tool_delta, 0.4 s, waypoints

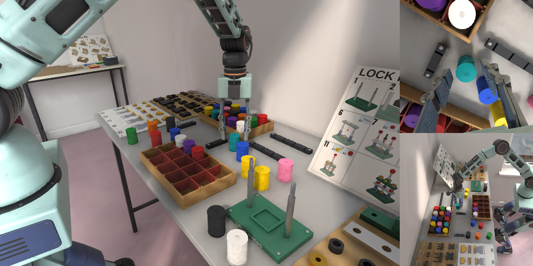R 92 345 704, 0 100 -1, 98 0 -20, 56. Base. Camera 1184, -2 43 90, 100 5 0

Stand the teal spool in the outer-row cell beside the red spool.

R500500503501501499475 B500500500
